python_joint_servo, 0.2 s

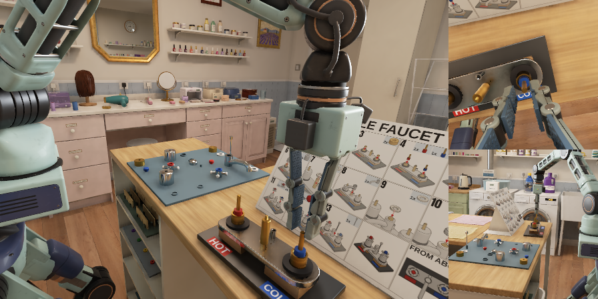R joints 54 42 3 72 -2 66 -56, 399 -474 135, 0 -1 -100, 9 -100 1, 21. Torso joints 324. Base. Camera 90 -685 362, 55 77 -31, 82 -57 3
arm.servo_j([0.940, 0.725, 0.051, 1.262, -0.039, 1.148, -0.974])
arm.gripper.move(0.021)
torso.move(0.324)
base.move(0.000, 0.000, 0.000)

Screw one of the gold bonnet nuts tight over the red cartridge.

arm.servo_j([0.909, 0.620, 0.054, 1.392, -0.036, 1.124, -0.937])
arm.gripper.move(0.049)
